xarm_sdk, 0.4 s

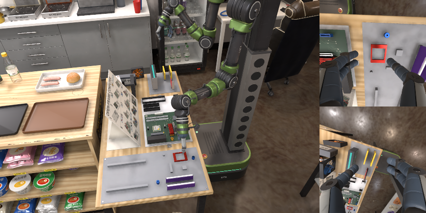R 392 -316 294, 0 0 -100, -91 -41 0, 65, tips 0 -42 145, 12 40 146, -12 40 146. L 409 505 82, -1 0 -100, 5 100 0, 66, tips 0 42 146, 12 -41 147, -12 -42 147. Base. Camera 577 1327 1068, -6 -75 -65, -99 11 -4
right.set_servo_cartesian([391.7, -315.6, 294.4, -180.0, 0.0, -66.0])
right.set_gripper_position(440)
right.move_thumb(0.0, -41.9, 145.4)
right.move_index(11.5, 40.4, 146.5)
right.move_middle(-11.5, 40.4, 146.5)
left.set_servo_cartesian([409.3, 504.6, 81.7, -180.0, -0.5, 177.0])
left.set_gripper_position(448)
left.move_thumb(0.0, 42.0, 146.0)
left.move_index(11.5, -41.2, 146.7)
left.move_middle(-11.5, -42.0, 146.8)
base.move(0.0, 0.0, 0.0)

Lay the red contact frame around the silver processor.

right.set_servo_cartesian([391.7, -315.6, 294.4, -180.0, 0.0, -65.9])
right.set_gripper_position(441)
right.move_thumb(0.0, -42.4, 145.1)
right.move_index(11.5, 40.7, 146.5)
right.move_middle(-11.5, 40.7, 146.5)
left.set_servo_cartesian([424.0, 525.1, 45.5, -180.1, 0.1, 180.0])
left.set_gripper_position(403)
left.move_thumb(0.0, 38.5, 144.8)
left.move_index(11.5, -36.9, 146.5)
left.move_middle(-11.5, -37.5, 146.6)
base.move(0.0, -0.1, 0.0)
